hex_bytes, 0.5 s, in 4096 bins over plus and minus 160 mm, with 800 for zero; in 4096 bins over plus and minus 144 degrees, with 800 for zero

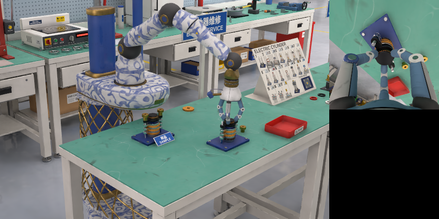R 278 737 1858, 0 100 0, 29 0 96, 36, tips 0 -24 146, 23 13 146, -24 14 146. Base. Camera 848, 0 35 94, 100 -1 0

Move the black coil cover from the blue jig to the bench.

8717915DD800800800DB080080080080480480F800800800800800800
